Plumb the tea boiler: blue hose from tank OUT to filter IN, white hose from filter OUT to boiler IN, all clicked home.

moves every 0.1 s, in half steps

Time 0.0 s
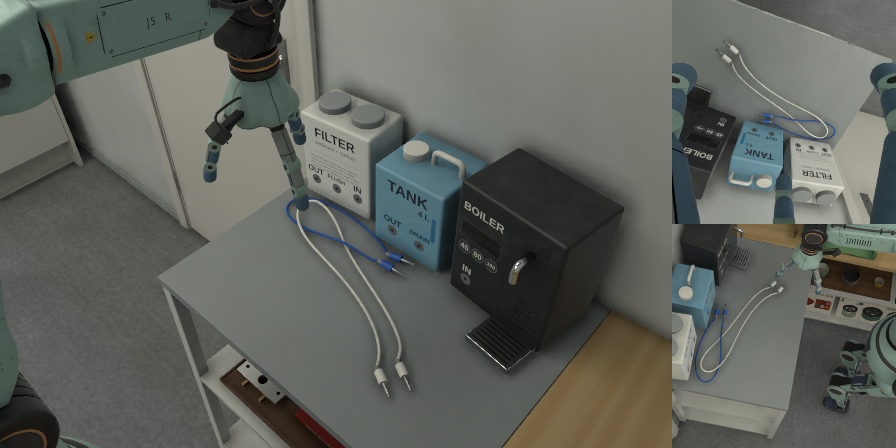C544 R468627412500600499444501583142t500418647i571541647m429541647e408564350

Rt500501500i499500500m501500500
R505514510498498498500t500512500i490494500m510494500
R517534525492496496500
R524550535488494495500t500510499i491495499m509495499
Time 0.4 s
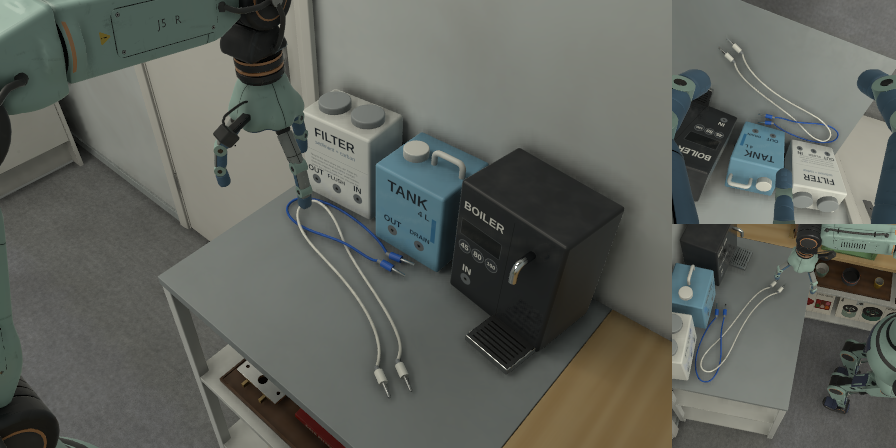C544 R470632415502600495443505582125t500429647i561535647m439535647e410565353

R528560544488494493500t500507499i491495499m509495499
R528562544488492491500t500506500i490495500m510495500
R526564541488492491500t500505500i490494500m510494500
R526564543489492489500t500506500i489494500m511494500
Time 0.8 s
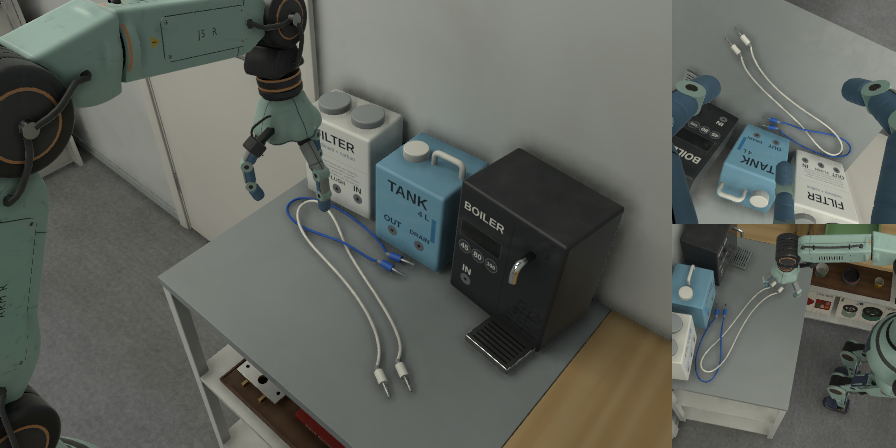C544 R476645425509599487439516577103t500437647i550529647m450529647e418570364

R526564543489492489500t500507500i490494500m510494500
R526564543489492489500t500508500i490494500m510494500
R526564541489492489500t500509500i490494500m510494500
R526566541489492489500t500509500i490494500m510494500
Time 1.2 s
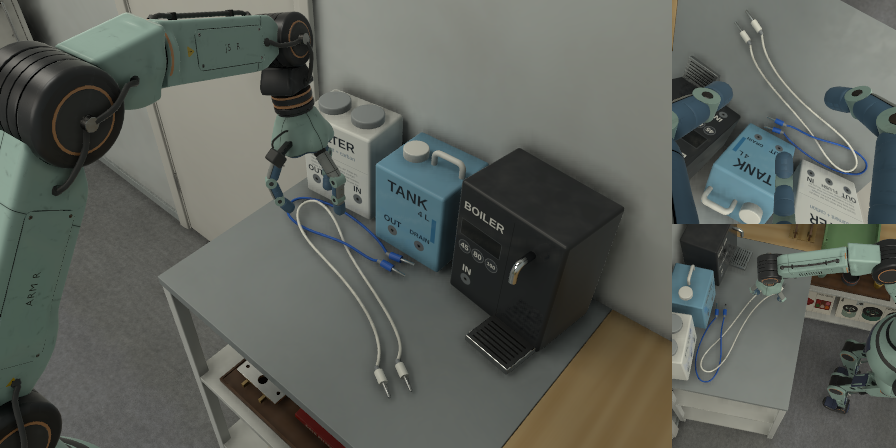C544 R482659434517596478436528572077t500447646i538522647m462522647e424577376

R524566541489492489500t500509500i490494500m510494500
R524568541489492489500t500511500i490494500m510494500
R524566539491492489500t500512500i490494500m511494500
R524568539491492489500t500512500i489494500m511494500
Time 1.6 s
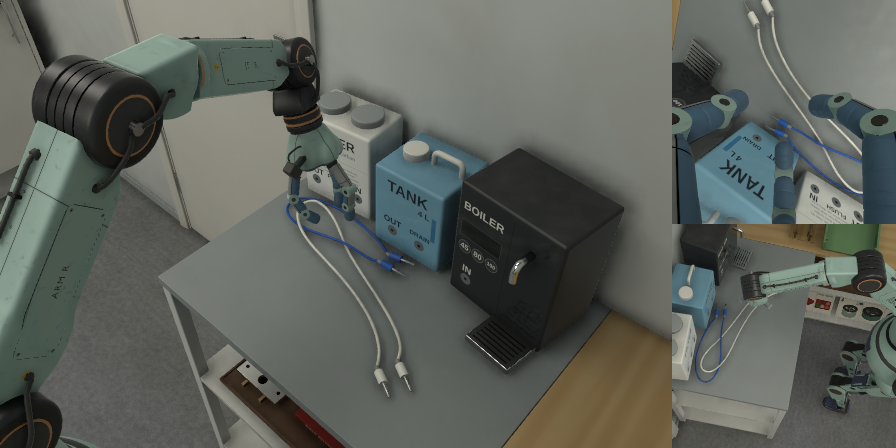C544 R487672442524593472434537566053t500459647i527516647m473516647e428588389

R522568539489490487500t500512500i490494500m509495500
R522568539489490487500t500512500i495497500m505497500
R522568537491490487500t500512500i497498500m503498500
R522568537493490488500t500503499i494496498m506496498
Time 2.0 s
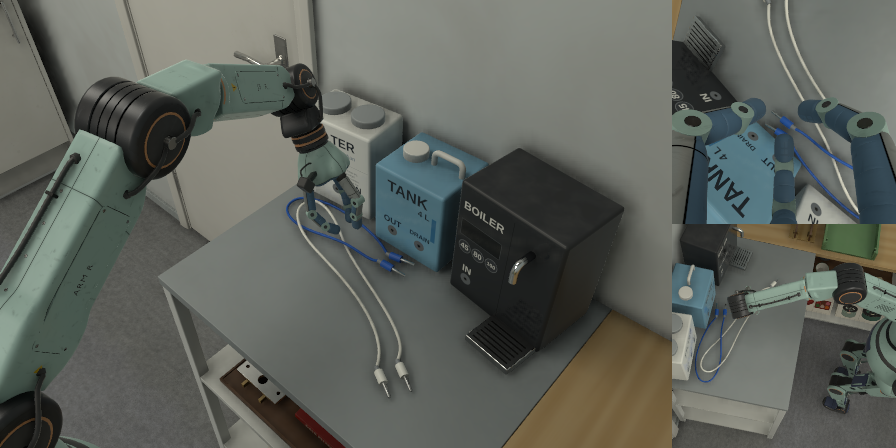C544 R493688451536587466434549557029t500476647i519511647m481511647e432601400

R520568537493490488500t500512494i481489490m519489490
R520570537491490487500t500505498i494497497m506496497
R520572535491490487500t500513496i488493493m512493493
R520570535493490486500t500497503i511506505m490506505
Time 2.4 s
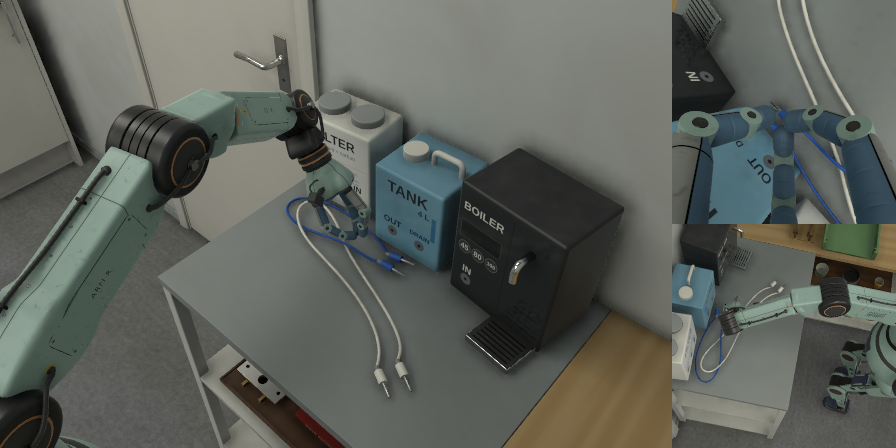C544 R498703459546581463435559548003t500486643i507503641m493503641e433616410

R520572535493490486500
R518572533493488486500t500494504
R518572531493488486500i504503502m495503502
R517566527493488486500
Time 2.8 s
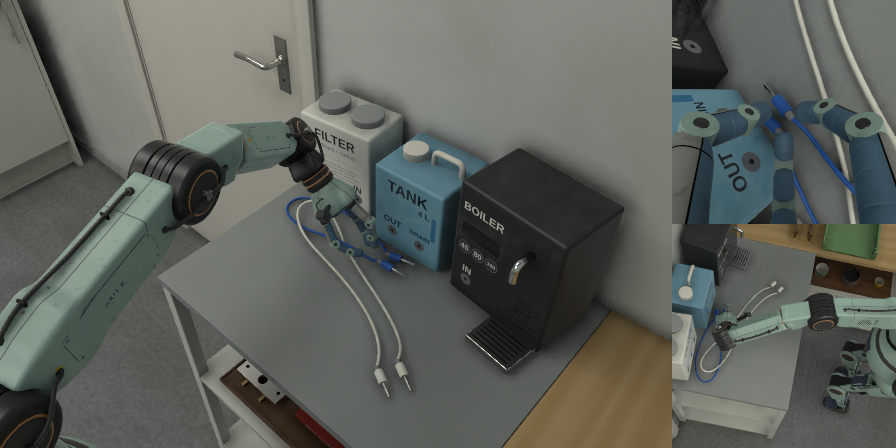C544 R502719466557573463438568539024t500479647i518510646m483510646e433635417

R513560523495490488500
R507540516496492492500
hold
R502502502
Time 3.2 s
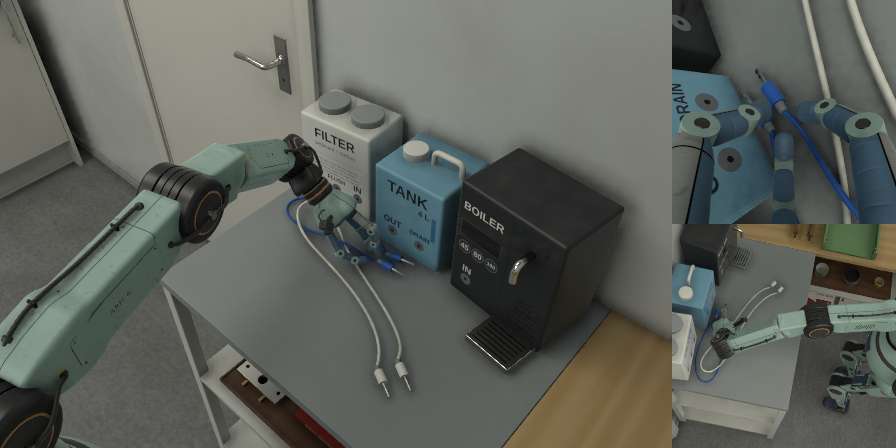C544 R504725469562570463440572535025t500479647i518510647m482510646e432647420

R500500500502500498500
hold
R500500500500500500500
hold
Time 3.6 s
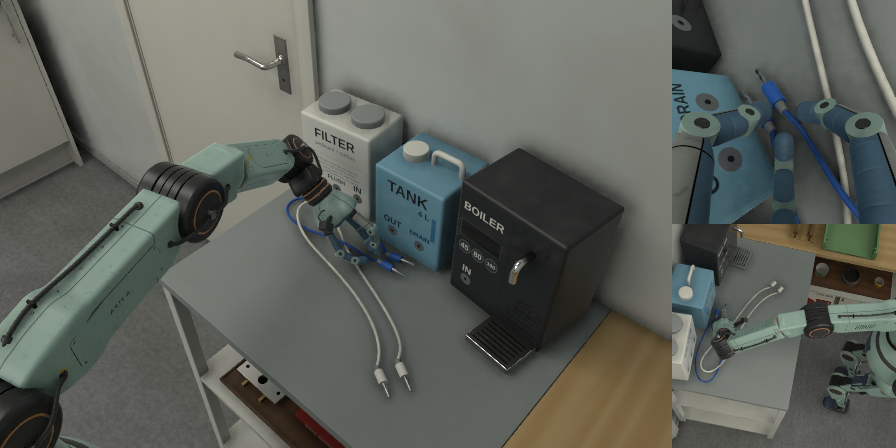C544 R504726469562569464440572535025t500479647i518510647m482510646e432647420

hold
R508498492502500504500
R521496483507500510500
R529494478509498517500
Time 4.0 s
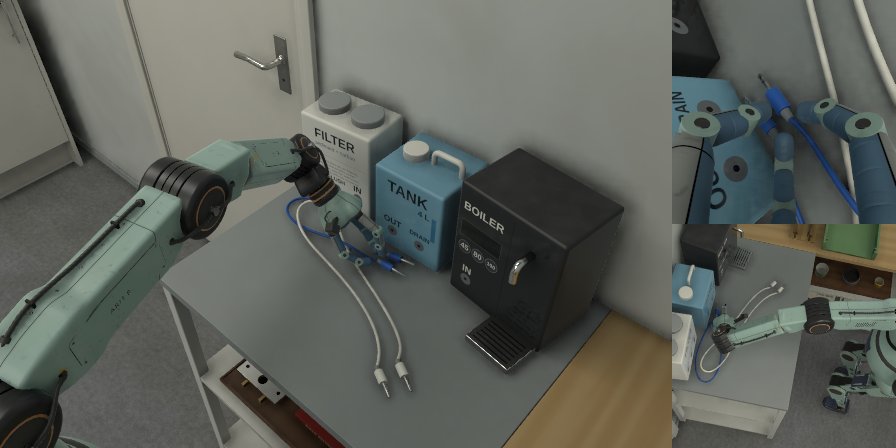C544 R506725467560572465438569537025t500479647i518510647m482510646e434644418

R533494476509498517500
R527502481507498512500
R515516489504500506500
R506520496
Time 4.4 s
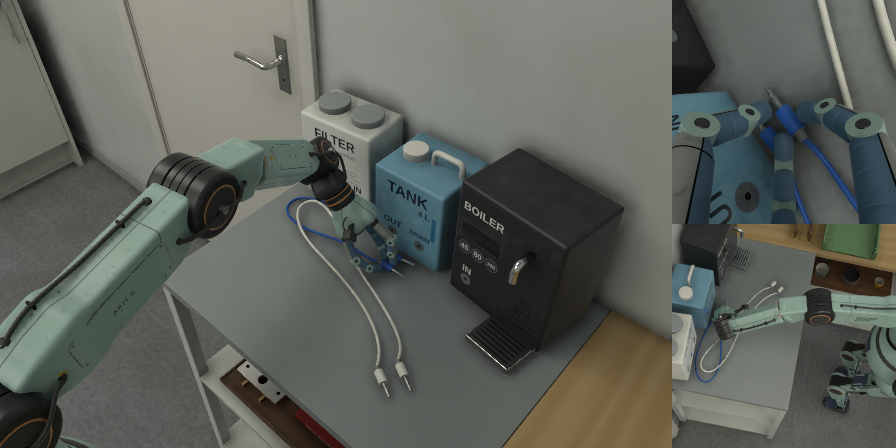C544 R511727463553579470431561539025t500479647i518510647m482510646e439639415

R504516500
hold
R500502500
hold
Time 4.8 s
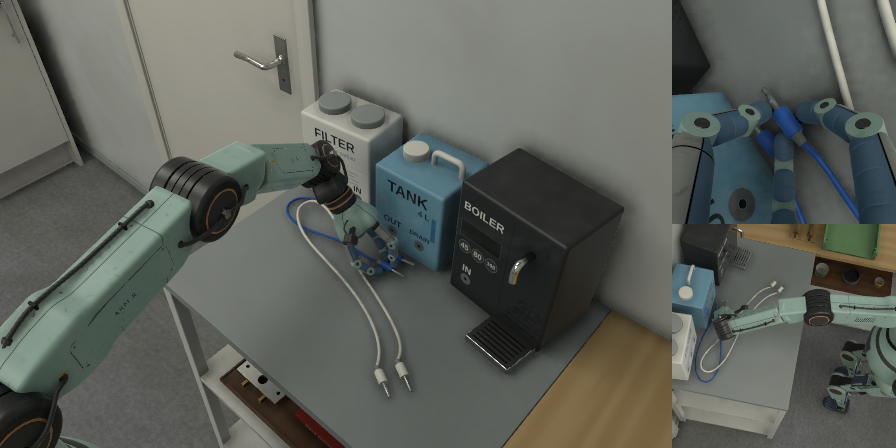C544 R511728463553579470431561539025t500479647i518510647m482510646e439641415

hold
Rt500502500i499499500m501500500
R500502500t500506500i496498500m504498500
R500504500
Rt500504500i496498500m504497500
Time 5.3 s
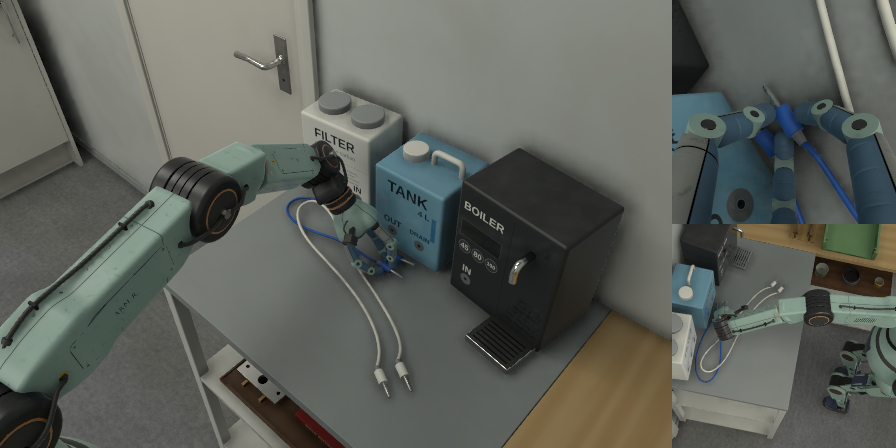C544 R511729464553579470431561539018t500484647i515509647m485509647e439642415

Rt500502499i497499499m502499499
Rt500505497i493496496m507496496
Rt500509495i488493493m512494493
Rt500509495i486493492m514493492
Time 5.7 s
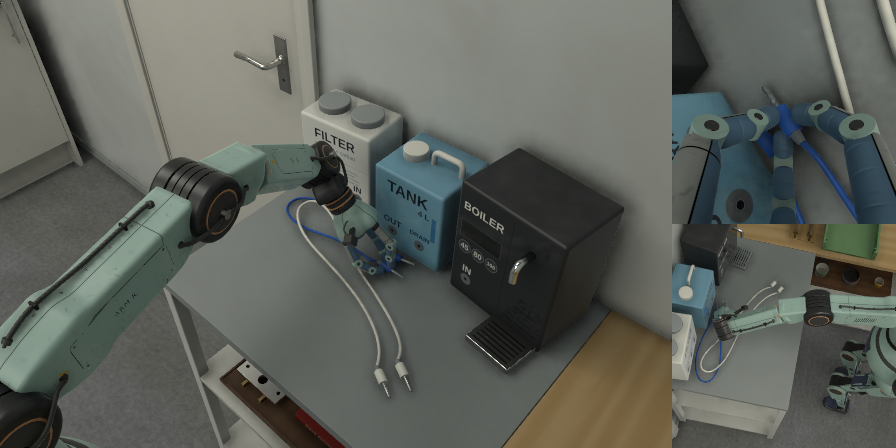C544 R511729464553579470431561539013t500488645i514507646m486507646e439642415

Rt500508496i485493492m514493492
Ri485493491m514493492
hold
Ri485494491
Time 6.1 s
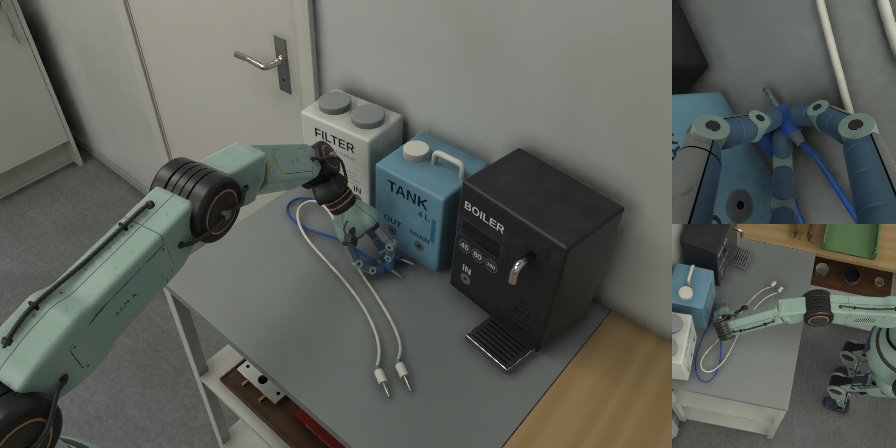C544 R511729464553579470431561539011t500489644i513506645m486506645e439642415

R500498500i485495492m515494492
R500492500
R500484500
R500480500
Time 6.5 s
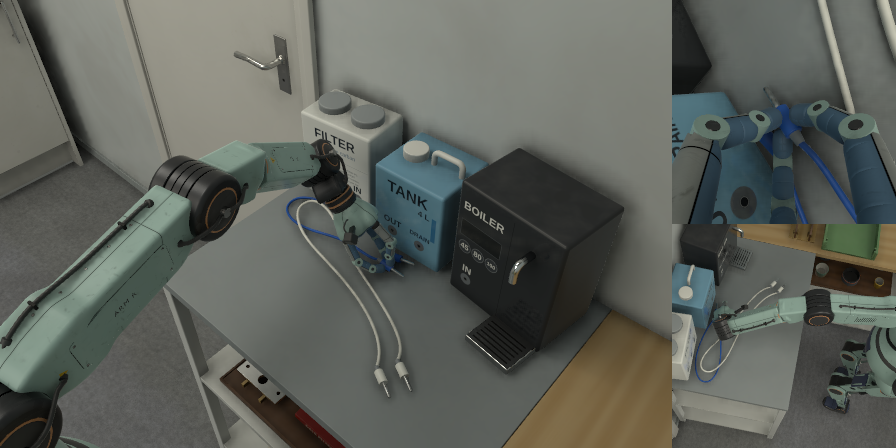C544 R511727464553579470431561539011t500489644i513506645m486506645e439640415

R500476500
R500468500
R500460500
R500460500
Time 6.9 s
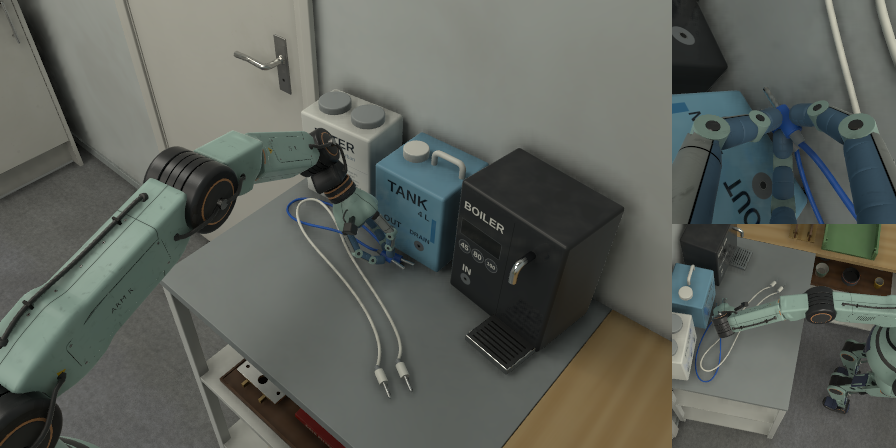C544 R511720464553579470431561539011t500490644i513506645m486506645e439635414

R500468500
R500482500
R500494500i484496492m516495492
hold
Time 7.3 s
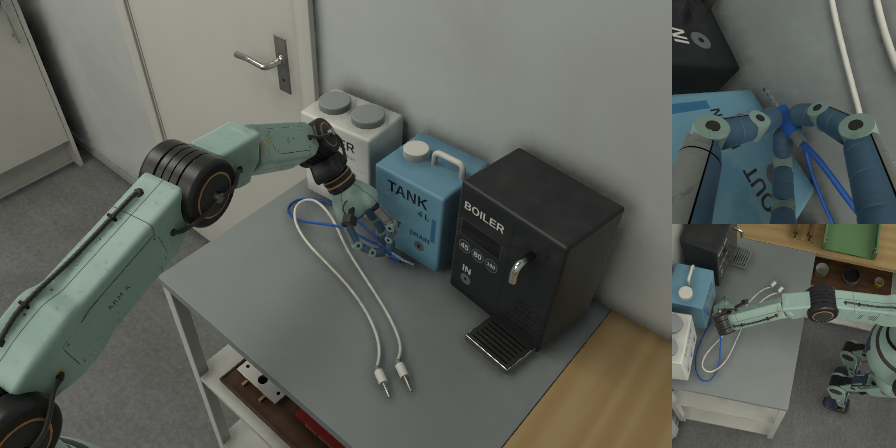C544 R511716463553579470431561539011t500490644i513507645m487507645e438633413

hold
R482502495492492496500i484495491
R464502490484482491500t500505497
R447502483481472489500
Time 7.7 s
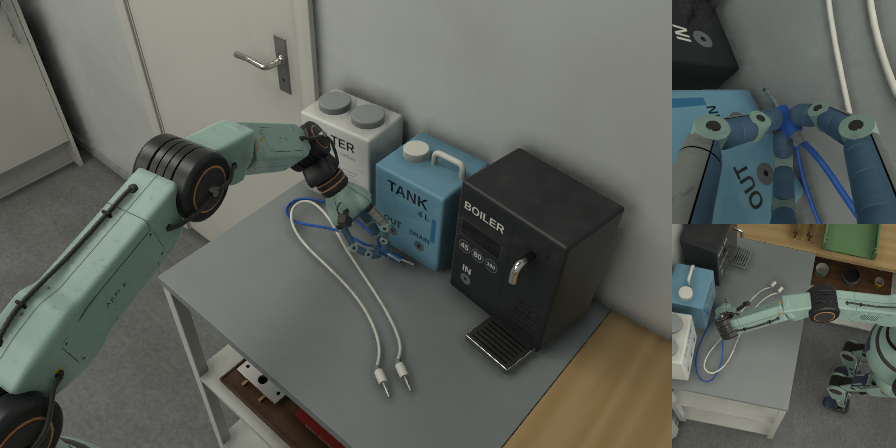C544 R508716462558576469431565531011t500490644i513507645m487507645e436629414

R435504478479464489500i483495491m516495491
R427502476480460491500
R427502478482458495500t500505498
R431502482484456499500
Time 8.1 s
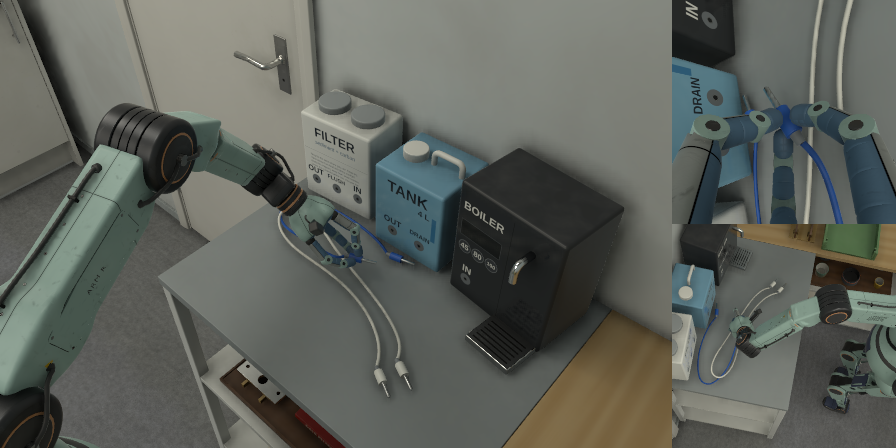C544 R493717458571567478432573501010t500490644i513507645m487507645e427615413

R440502491486456501500m517495491
R458502508488454501500
R475502527490454501500
R488500543492454502500t500504498i483496491
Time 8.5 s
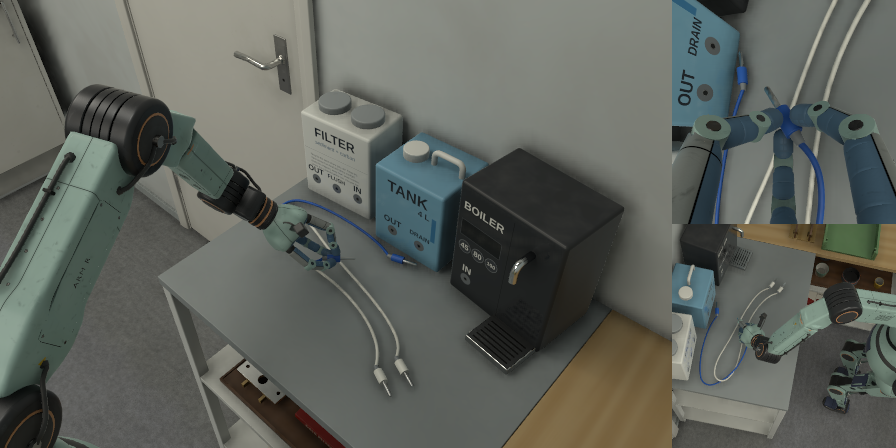C544 R484717460575566497437572471010t500490644i513507645m487507645e423608410

R497500554494454502500
R505498558496452500500
R507496562496452500500
R507496562496452500500i482496490
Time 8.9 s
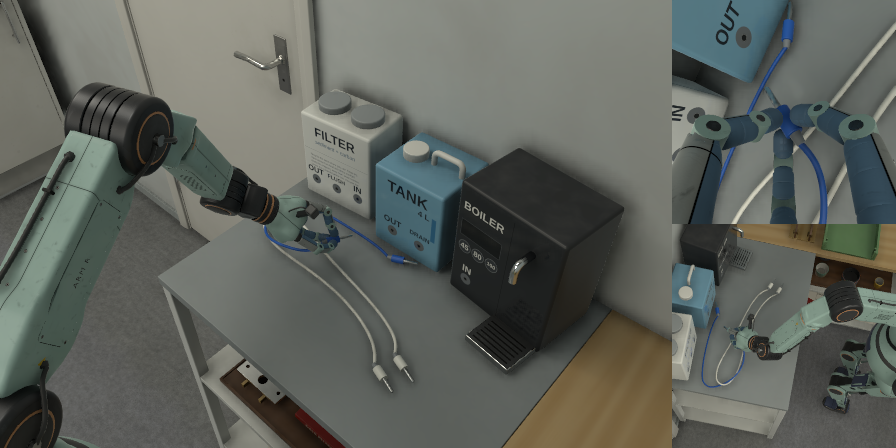C544 R484717473572566520451569447010t500490644i513507645m487507645e424607409

R509498565496452500500
R511498563498452500500
R509496559498456500500i483496491m518495491
R507496548498464500500
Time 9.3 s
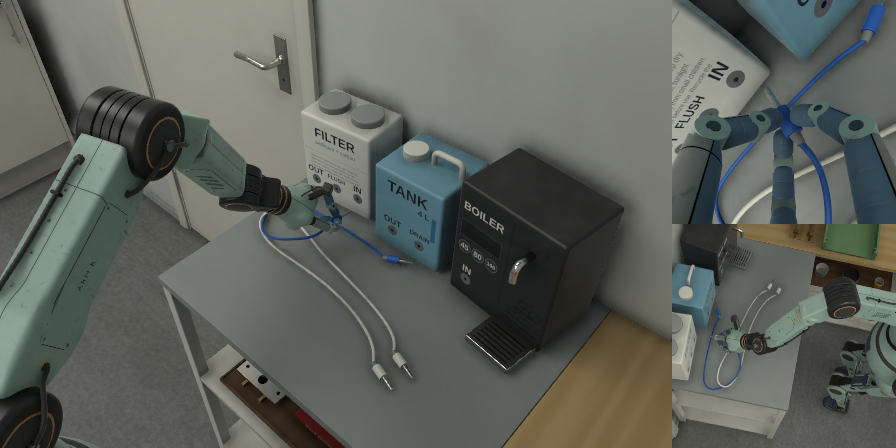C544 R485716487562567541473568432010t500490644i513507645m487507645e427608409

R504496536498472500500t500503498m518495490
R503498520500484500500i482496490
hold
Rt500503499i483496491
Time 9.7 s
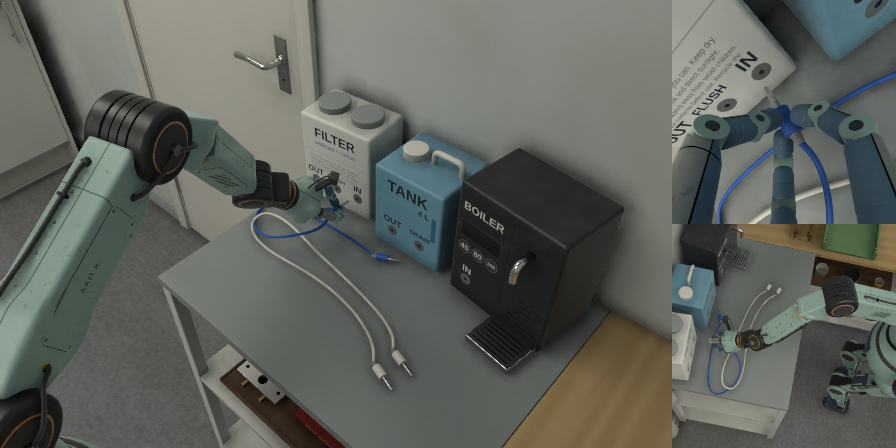C544 R485716493556567548482567428011t500490644i513507645m487507645e429609408

Rm518496491
hold
Ri482496491
hold
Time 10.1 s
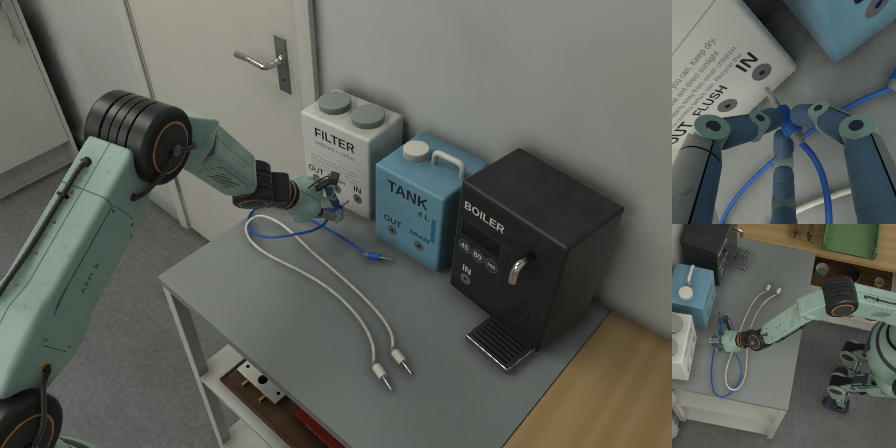C544 R486716493556567549482567428011t500490644i513507645m487507645e429609408

hold
Ri482496490m518496490
hold
hold
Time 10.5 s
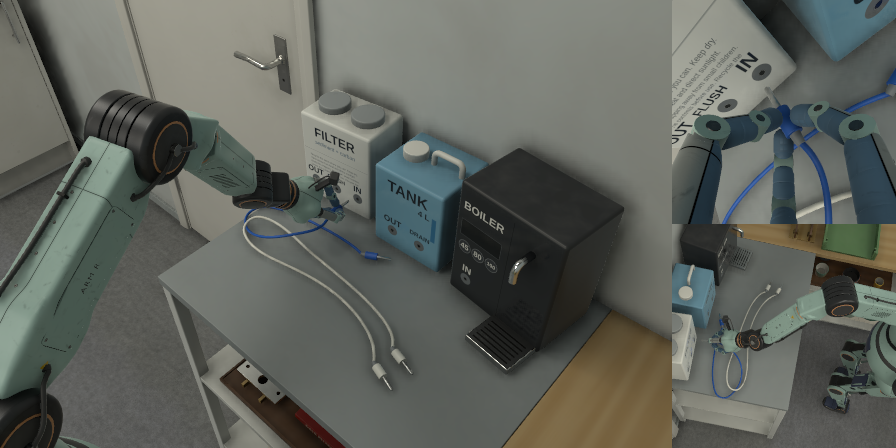C544 R486716493556567549482567428011t500490644i513507645m487507645e429609408

R504504506500498498500t500508496i476493485m524492485
R511512513502498496500i474492484m525492484
R517520515504498496500t500508496
R519522515504498496500i474492483m526492484
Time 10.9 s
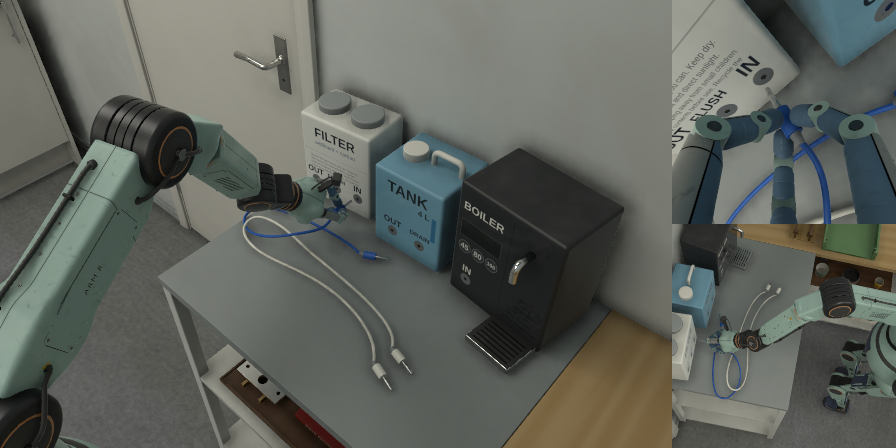C544 R488718495557565550484568429010t500491644i513507645m487507645e430613410

R515514515
R511506513i475493484m525492484
R509500513t500507497i475493485
R509500511
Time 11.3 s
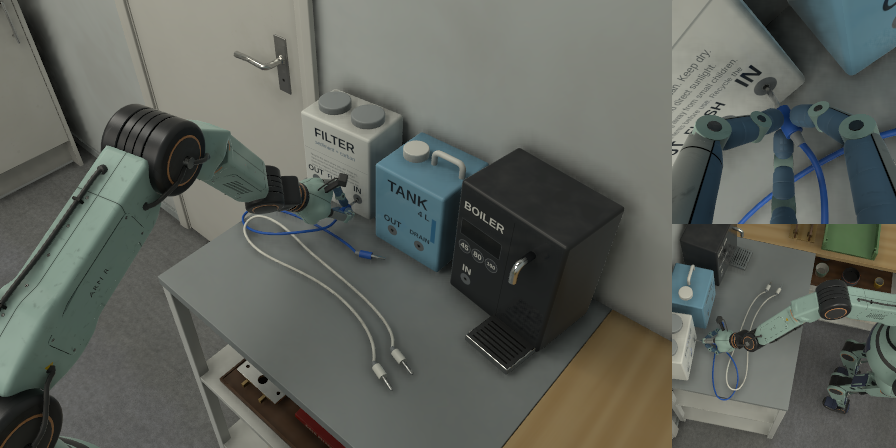C544 R491720498557564551485569430010t500491644i513507645m487507645e431617411

R511500513
R513500515t500506497i476493486m524493486
R511500515t500505497i477494486m523494486
R511498513m523494487
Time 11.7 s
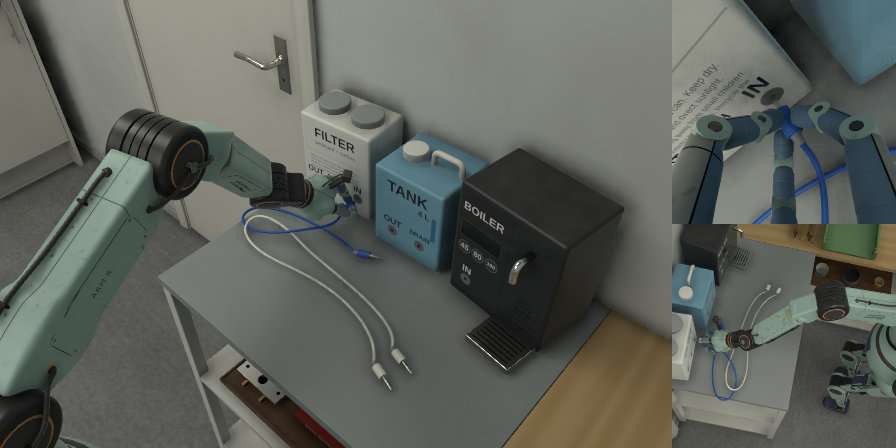C544 R493720500557564551485569429010t500491644i512508645m487507645e432619412

R509500511t500504498
Ri477493486m525493485
R504500504t500504498i476492485m526492484
Rt500505498
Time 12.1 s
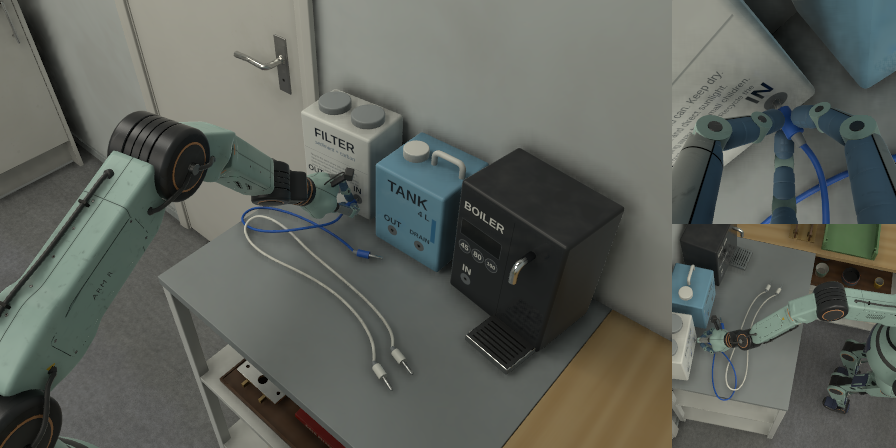C544 R493720501557564551485569429010t500492644i512509645m487508645e432620412

Rt500504498i477490486m524491485
R502500502t500502499i488496494m512496494
R500500500t500499500i500500501m500500501
R498500494508504506500t500498500i502501500m498501500
R493500488515510515500t500498500
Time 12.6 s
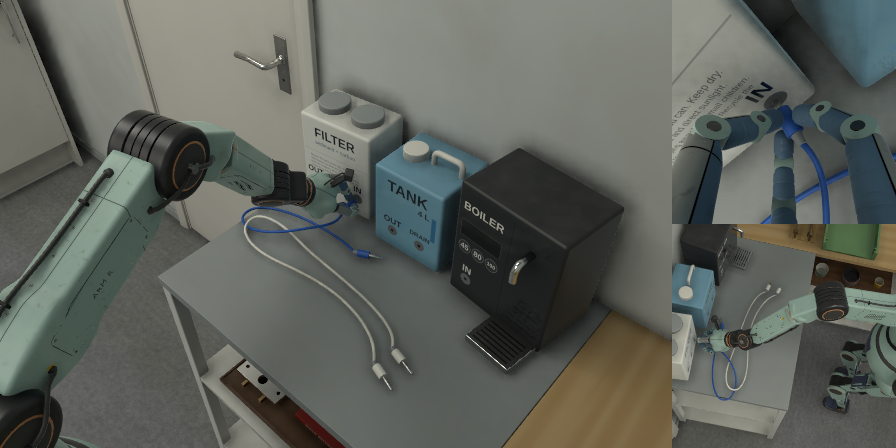C544 R493719501557564552483571431013t500490644i514509646m485508646e432619412

R491498483519512517500i500501499
R489496483517512517500
R493498488511508513500i499500500
Rt500495502i500500501m501500501
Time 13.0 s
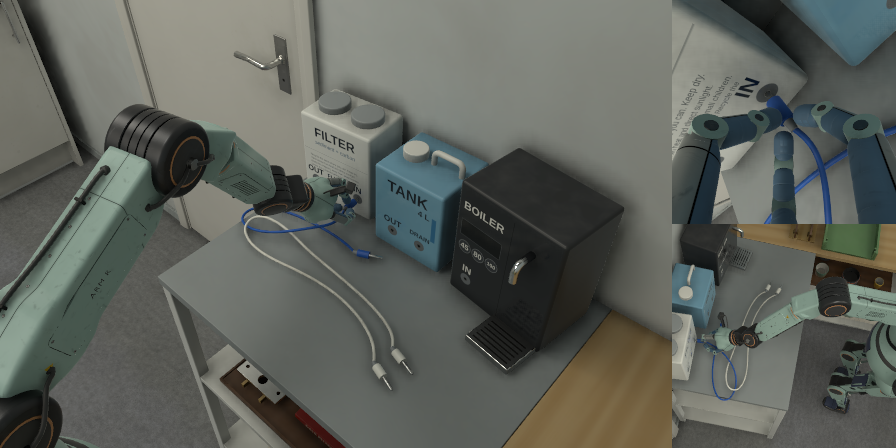C544 R491719498554564555470575441014t500489644i514509645m484509645e433616410

Rt500494502i501500501m500500501
Rt500494502
Rt500498501i501499500
Rt500503501i497497500m504498500
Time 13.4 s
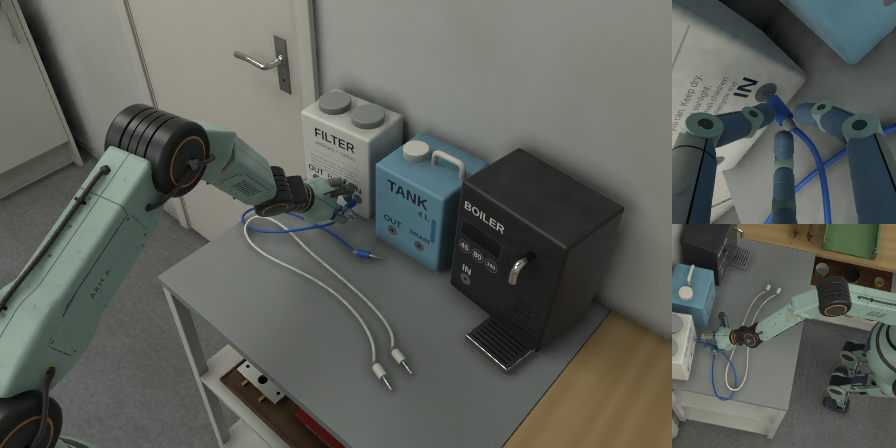C544 R491719498553564555469575442019t500483646i515509646m485509646e433616410

hold
Rt500504500m504498500
Rt500504500i496498500m504498500
Rt500501499i499500499m502499499
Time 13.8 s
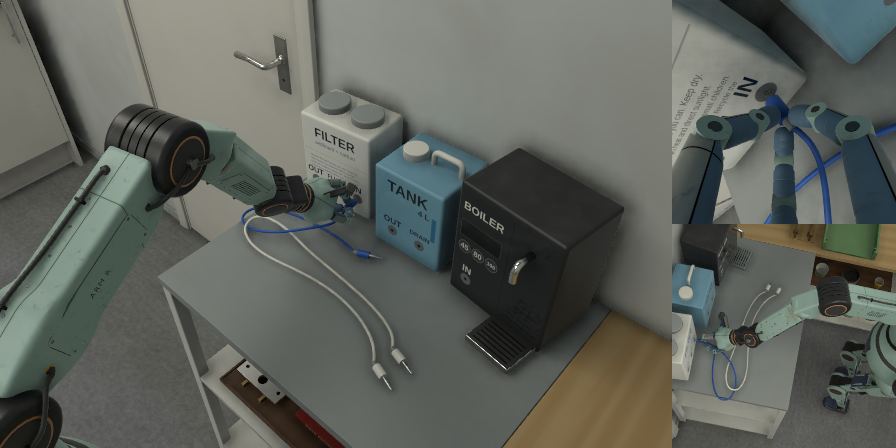C544 R491719498553564555469575442009t500488647i511506646m488507647e433616410

R500500500t500504498i495497497m506497497
Rt500507496i490495494m511494493
Rt500511494i486492491m516491490
Rt500507496i489495494m512493493
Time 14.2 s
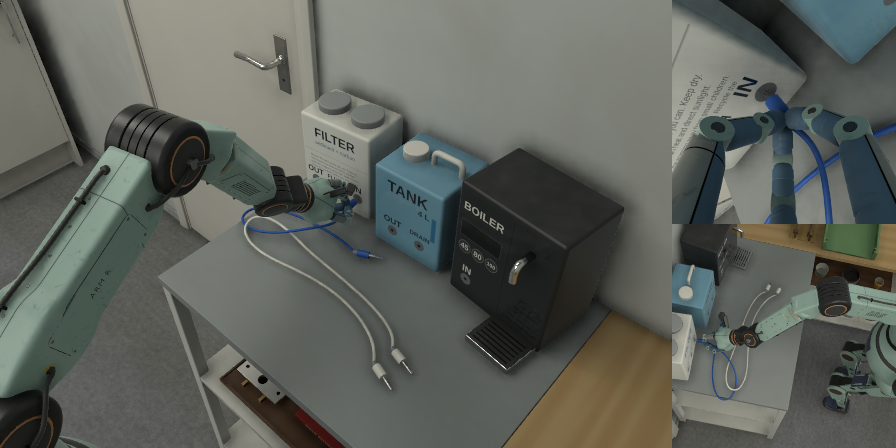C544 R491719498553564555469575442002t500493644i509504644m491504645e433616410

Rt500500501i496498498m505499498
Rt500500501m505499498
R502500502
R504500504i496499499
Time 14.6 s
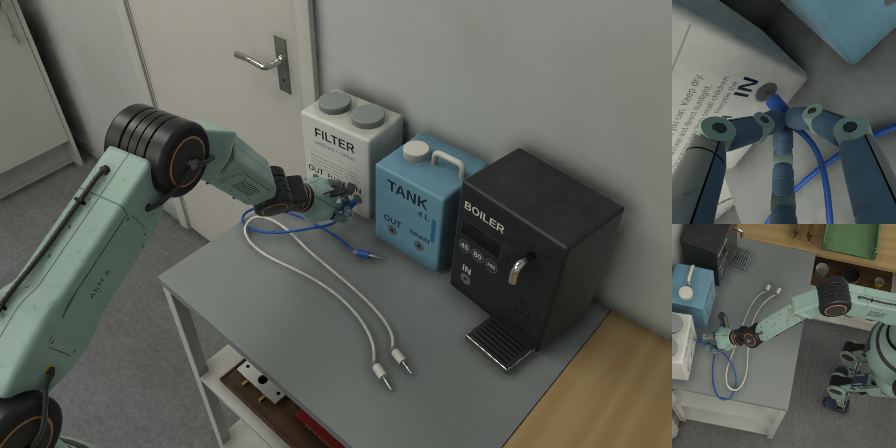C544 R491719498553564555469575442002t500493644i509505644m491504645e433616410

R506500506
R506500508
R508502508i495497498
R507502510493500490500
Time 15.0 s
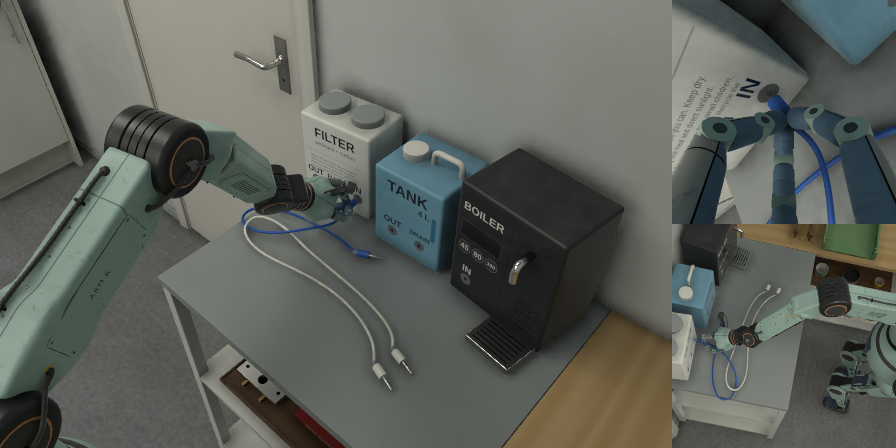C544 R491719498553564555469575441003t500494644i509506645m491505645e433616410

R505502514481500473500
R503506516472500462500
R503508514466500460500
R505508512474500469500
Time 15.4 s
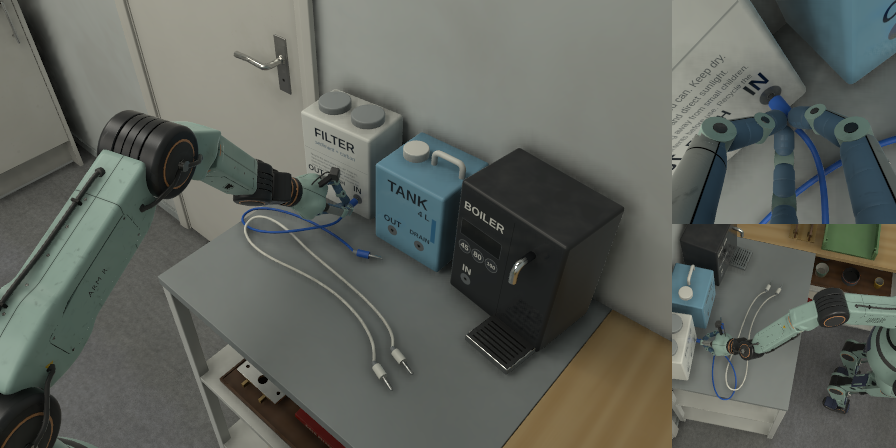C544 R491719500567560543486568428003t500494644i510507646m491506645e428621415

R506504508487500483500
R508504506
hold
R502502502500500500500
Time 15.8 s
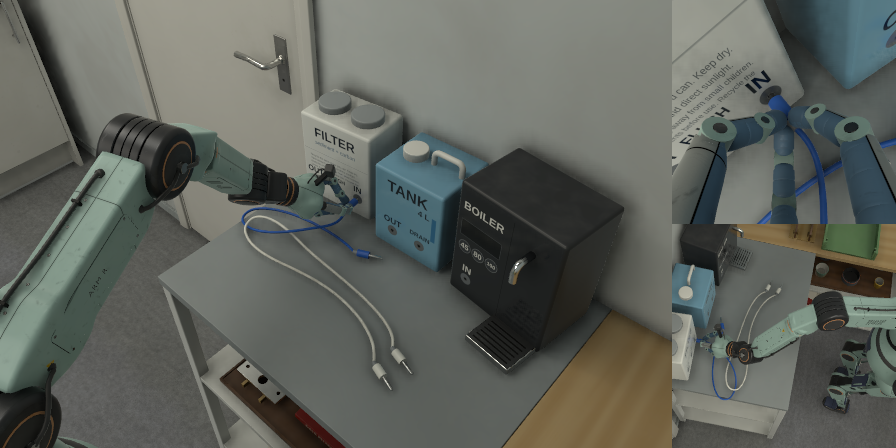C544 R491719500571558540490565424003t500494644i510507646m491505645e426623416

hold
R502502502
Rm505498498
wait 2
R504502502498504500500t500498500i496498498m503499499
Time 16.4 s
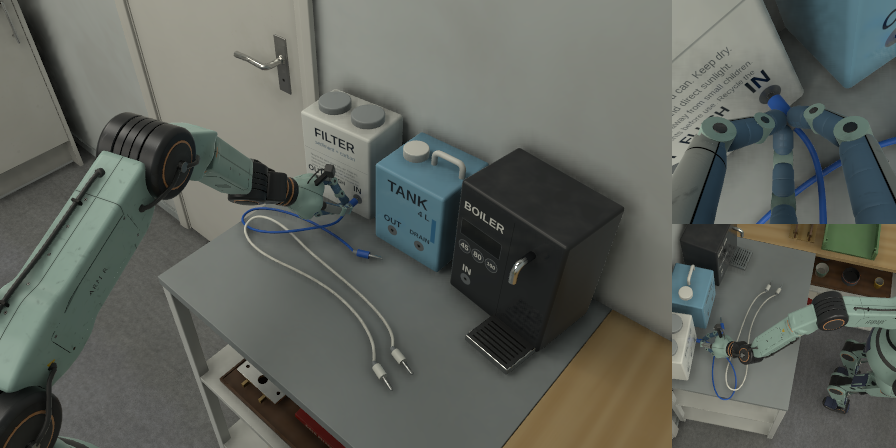C544 R491719500571558540490565424003t500493644i510506646m491504645e426623416

R504504502494508502500t500493501i501501499m498502500
R506504504490510501500t500489502i506503500m494505501
R506504502490510501500t500490502i506504501m493505502
R502504500494508502500i506504501m493505502
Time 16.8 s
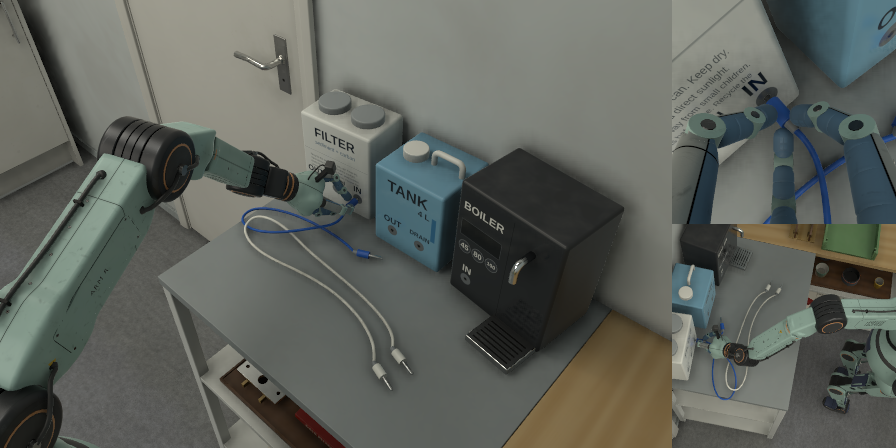C544 R492720500573561531484560421016t500483646i514508646m486508645e425625418

R500502500i503502501m496502501
Rm499501500
hold
Rm501500500
Ri499500500
Rt500504500i497498500m502499500
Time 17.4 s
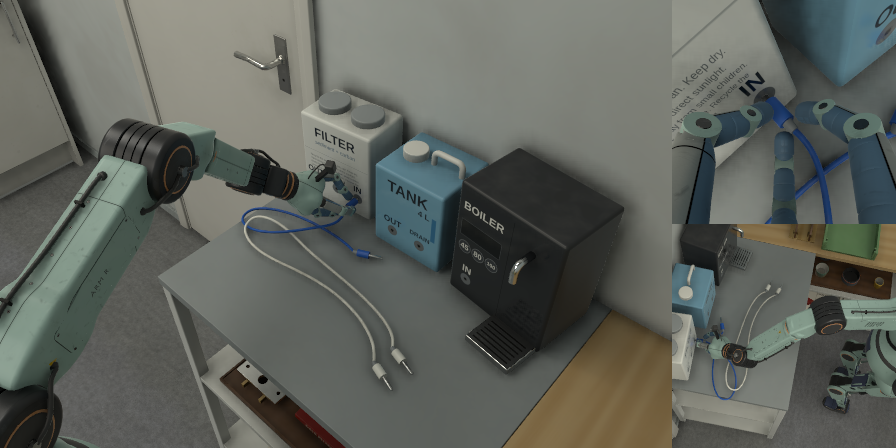C544 R492720500573561530483559421022t500481647i516510647m484510646e425626418

Rt500505500i496497500m504498500
Rt500505500i496497500m504498500
Rt500505500i495497500m504498500
Rt500500499i495498500m504497500
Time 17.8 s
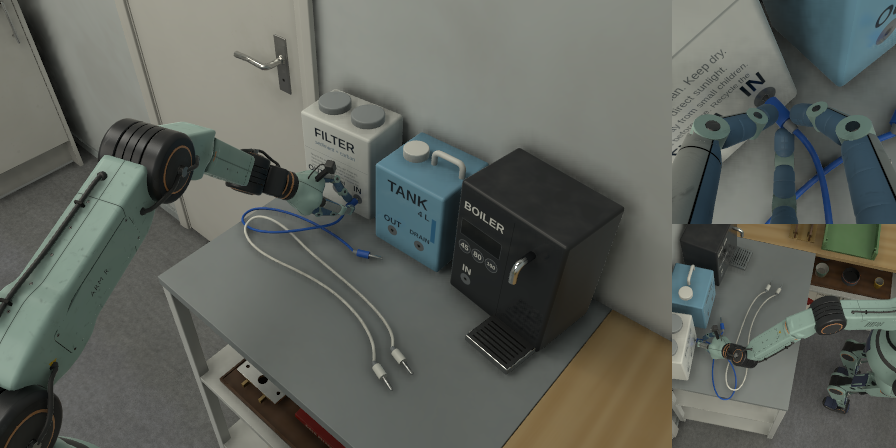C544 R492720500573561530483559421013t500486647i513507647m487508647e425626418

Rt500502499i498499499m501499499
Rt500507497i493496495m507496496
hold
Ri493496496
Ri494496497
R502500502
R504500504
R506502506t500504498
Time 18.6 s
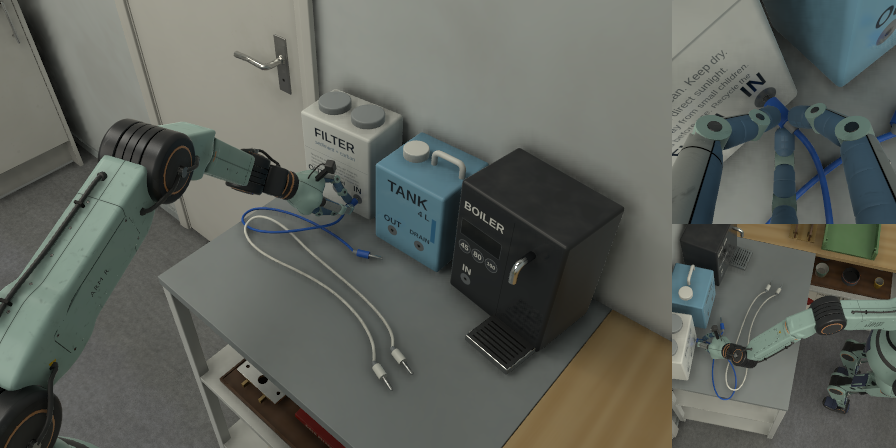C544 R492720500573561530483559421009t500488646i511507646m489507646e425626418

R506502506t500504498i494496497
R508502508
R510500507511500513500
R514498505525500527500
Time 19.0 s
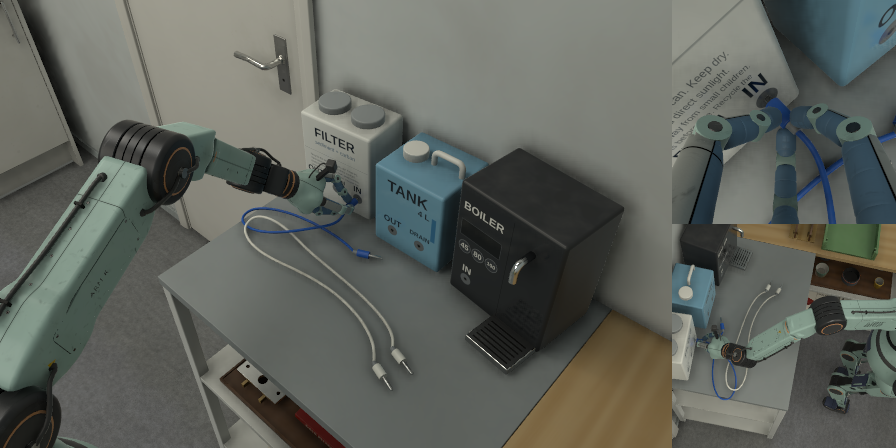C544 R492720500571563531480561423009t500490645i511508646m489509646e426626418

R516498505532500538500
R516498507534498540500
R516500507534498538500
R516500507530500536500
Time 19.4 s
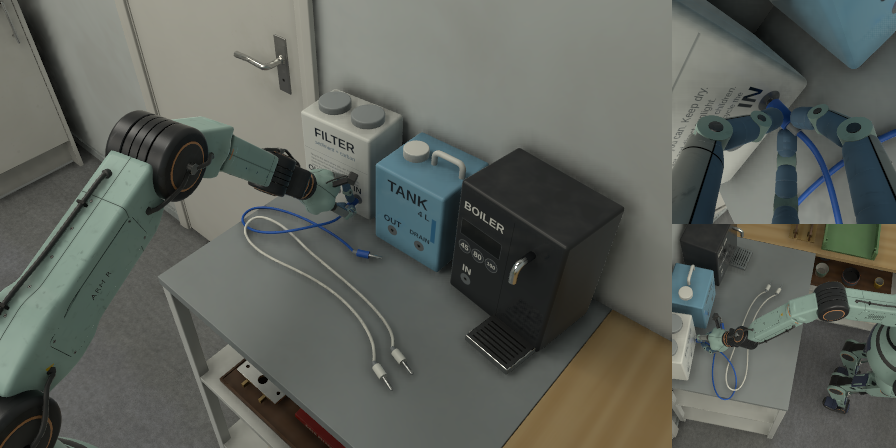C544 R493719500553571547462569438009t500490645i511509646m489510646e433619411

R512502509509500513500
R507502514487498481500
R503504516472498464500
R503506516468500460500
